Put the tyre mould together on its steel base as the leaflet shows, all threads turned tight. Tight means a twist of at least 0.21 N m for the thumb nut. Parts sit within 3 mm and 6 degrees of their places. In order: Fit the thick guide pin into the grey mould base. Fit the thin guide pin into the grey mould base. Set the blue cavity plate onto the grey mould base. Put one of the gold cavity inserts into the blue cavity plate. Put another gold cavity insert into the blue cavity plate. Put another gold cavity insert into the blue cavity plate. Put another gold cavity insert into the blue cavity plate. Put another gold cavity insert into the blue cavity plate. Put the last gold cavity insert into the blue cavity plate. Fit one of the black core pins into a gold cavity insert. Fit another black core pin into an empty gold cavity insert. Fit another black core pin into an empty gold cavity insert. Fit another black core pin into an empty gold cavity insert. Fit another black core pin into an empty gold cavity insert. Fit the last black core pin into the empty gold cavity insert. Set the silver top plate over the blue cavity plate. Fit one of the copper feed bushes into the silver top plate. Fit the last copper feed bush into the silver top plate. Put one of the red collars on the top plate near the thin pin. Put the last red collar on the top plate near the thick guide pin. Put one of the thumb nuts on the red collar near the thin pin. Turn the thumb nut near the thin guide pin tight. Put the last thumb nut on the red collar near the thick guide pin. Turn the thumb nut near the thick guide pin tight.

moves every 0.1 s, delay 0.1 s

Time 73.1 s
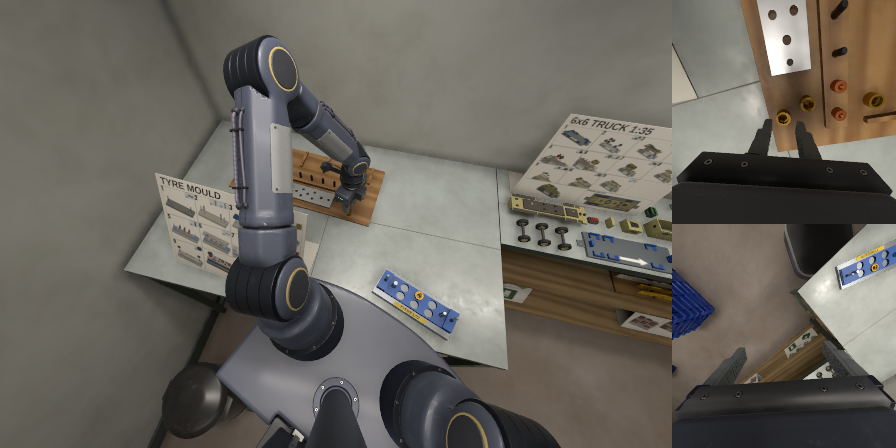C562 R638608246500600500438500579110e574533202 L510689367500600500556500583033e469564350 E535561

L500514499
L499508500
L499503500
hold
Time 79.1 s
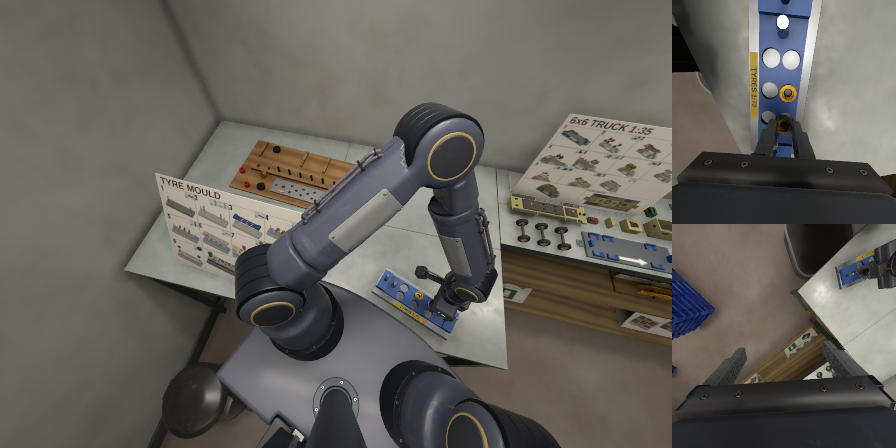C562 R637609246500600500438500579110e574533203 L567688287500600500556500583023e530565314 E535561

L499502501
L499501500
L499501500
L499501500
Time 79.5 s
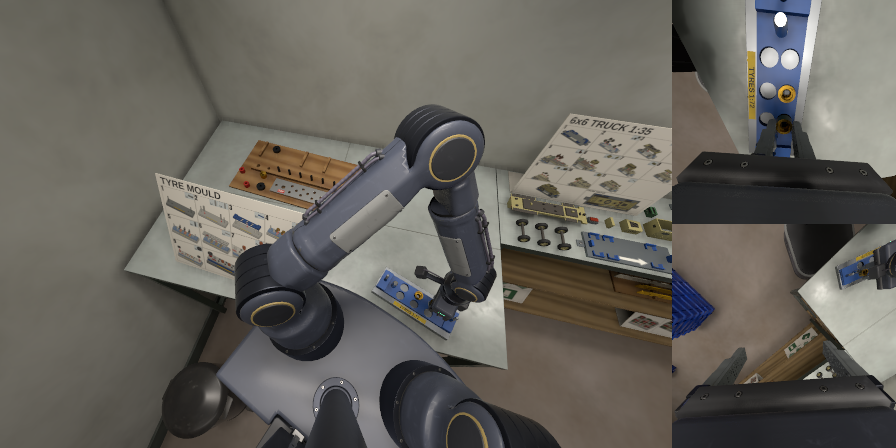C562 R637609246500600500438500579110e574533203 L567689287500600500556500583023e531566314 E535561

L499501500
hold
L498501500
L498502500
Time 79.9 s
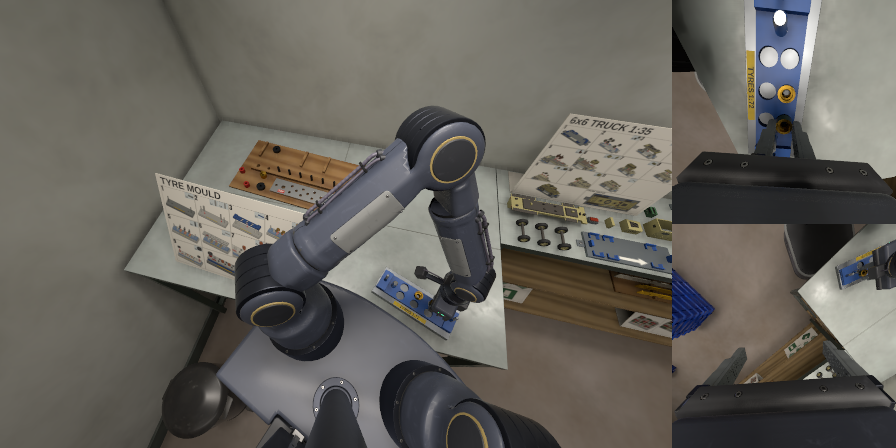C562 R637609246500600500438500579110e574533203 L567689287500600500556500583023e531566314 E535561

L499503499
L499504499
L499504500
L499503500
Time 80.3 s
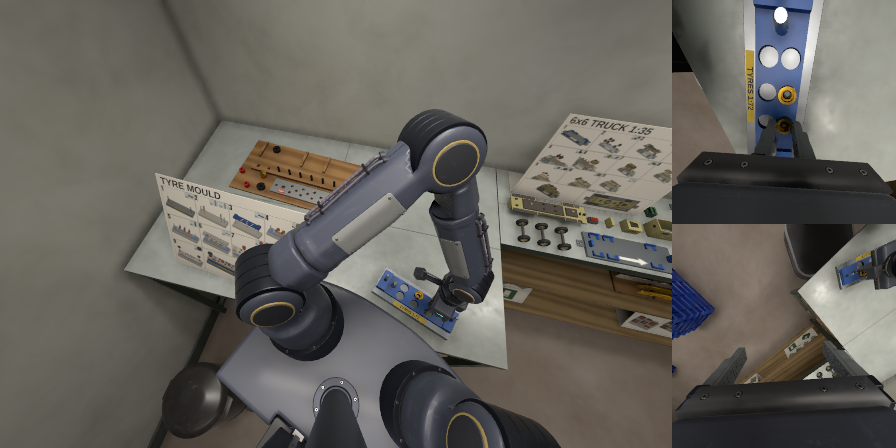C562 R637609246500600500438500579110e574533203 L567691287500600500556500583023e532567313 E535561

hold
L499499500
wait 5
L499499500500500500510
hold
hold
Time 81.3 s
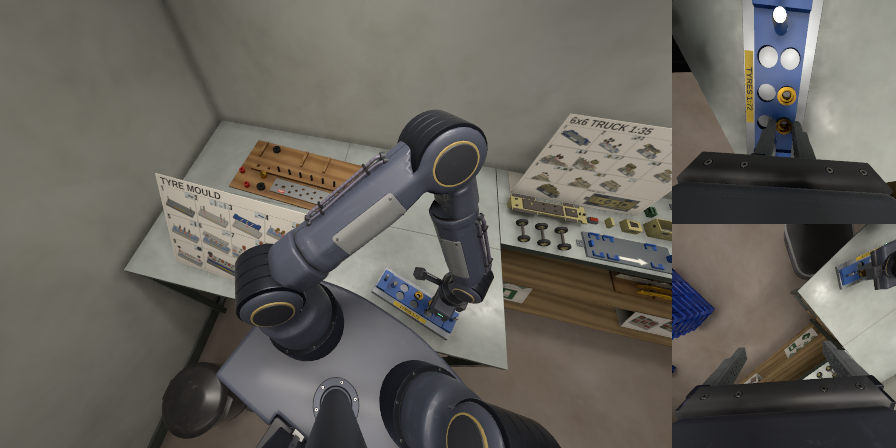C562 R637609246500600500438500579110e574533203 L567692288500600500556500583023e533567314 E535561

hold
hold
hold
L499496499
L499489499
